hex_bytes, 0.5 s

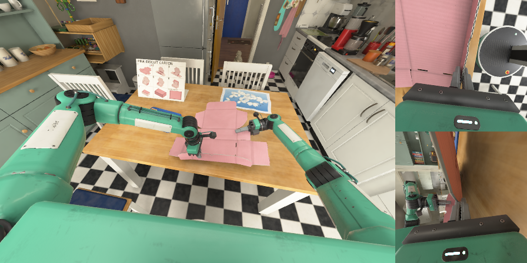R 238 596 520, -95 30 -9, 27 93 24, 3. L 9 597 360, 21 98 -5, -23 0 -97, 6. Base. Head 6 49. Camera 684, 0 75 66, 100 0 0

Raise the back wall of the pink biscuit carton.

7DA8048017D28296BEFFF7FE7F967F800800800BB1800800800800800
